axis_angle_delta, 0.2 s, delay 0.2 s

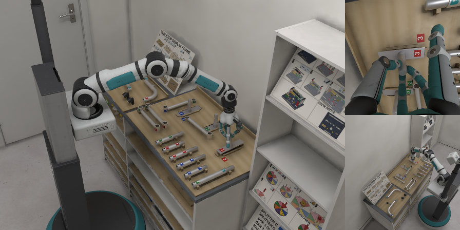R 740 -228 113, 5 -12 -99, -58 81 -13, 15, tips 0 -14 145, 95 -31 143, 9 12 146, -10 13 147, -89 -29 145. Base. Camera -228 -1590 1488, 34 72 -60, 91 -42 1

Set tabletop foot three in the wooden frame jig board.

position: -0.2 0.1 -0.8; rotation: 0.09 0.85 0.52 1.9; gripper: 1.4; thumb: 0.0 2.8 -2.1; index: 0.5 -0.2 -0.4; middle: -2.1 -2.3 -2.2; ring: 2.2 -2.3 -2.3; little: 0.0 0.0 0.0
